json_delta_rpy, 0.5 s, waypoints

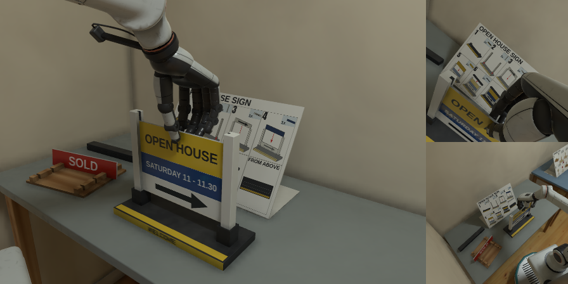R 509 70 239, 0 1 -100, 92 39 0, 0, tips 23 57 176, 30 78 177, 6 77 177, -18 85 173, -39 88 155. Base. Camera 161 -524 467, 56 76 -34, 81 -59 2

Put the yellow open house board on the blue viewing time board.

{"arm": {"position": {"x": 0.1, "y": 0.2, "z": 0.4}, "grip": 0.04, "thumb": {"thumb_x": 0.4, "thumb_y": -3.0, "thumb_z": 0.4}, "index": {"index_x": 0.2, "index_y": 2.8, "index_z": -0.5}, "middle": {"middle_x": 0.4, "middle_y": 2.5, "middle_z": -0.5}, "ring": {"ring_x": 0.0, "ring_y": 3.2, "ring_z": 0.0}, "little": {"little_x": 0.0, "little_y": 3.0, "little_z": 0.0}}, "base": {"forward": -0.1, "left": 0.0, "turn_left": 0.0}}
